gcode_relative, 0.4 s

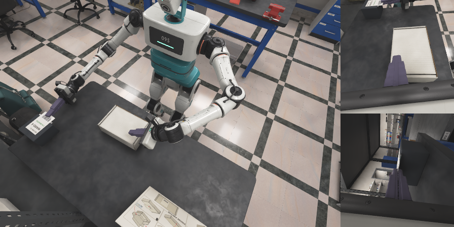R 728 -362 75, 97 23 0, 0 0 -100, 0. L 602 95 138, 12 -76 -64, -99 -15 0, 0. Base. Camera 809 375 847, -48 -22 -85, -50 86 6

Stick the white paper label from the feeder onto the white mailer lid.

T1 G91 G1 X-11.3 Y0.7 Z10.9 A0.0 B0.0 C0.0 S0.0
T2 G91 G1 X0.0 Y0.0 Z0.0 A0.0 B0.0 C0.0 S0.1
